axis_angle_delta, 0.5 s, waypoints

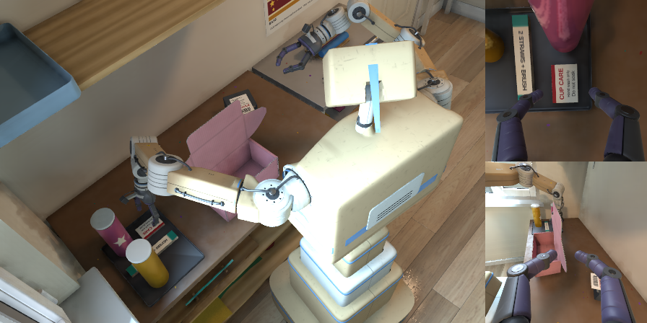R 470 -87 368, 9 93 -36, 100 -8 4, 28, tips 0 -23 146, 0 22 146. L 444 548 76, -5 29 -96, 98 18 0, 74, tips 0 46 146, 0 -45 147. Base. Camera -414 550 1259, 56 -26 -79, -56 -82 -12

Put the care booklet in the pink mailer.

right position: -0.1 -0.1 0.0; rotation: 0.85 -0.53 0.06 0.1; thumb: 0.0 0.0 0.0; index: 0.0 0.0 0.0
left position: -0.3 0.6 -4.8; rotation: -0.53 -0.16 0.83 0.1; gripper: 7.4; thumb: 0.0 0.0 0.0; index: 0.0 0.0 0.0
base: 0.0 0.0 0.0
